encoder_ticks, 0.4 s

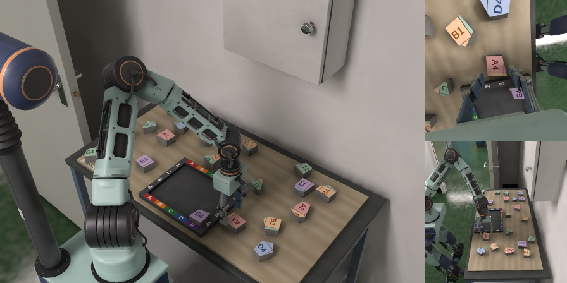R joints -40 47 -55 122 58 44 33, 435 -39 898, 0 0 -100, -100 -5 0, 68. Torso joints 408. Base. Camera -397 -698 2094, 57 50 -65, 64 -77 -3
1597,2578,1423,3433,2712,2548,2423,68,408,0,0,2048

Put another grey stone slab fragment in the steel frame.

1624,2602,1464,3431,2748,2521,2397,47,408,0,0,2048
